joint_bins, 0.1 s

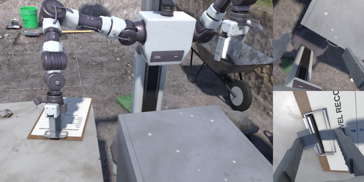R joints -14 109 -19 105 -39 2 33, 390 -568 760, 26 -7 -96, -93 24 -27, 62. L joints 161 14 -137 105 -51 60 -170, 427 128 1096, 0 0 -100, 29 -96 1, 104. Torso joints 581. Camera 1175 -456 1432, -82 24 -52, 24 97 6

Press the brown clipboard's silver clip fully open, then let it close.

117 130 136 124 127 133 128 160 128 128 128 128 128 128 128 255 128
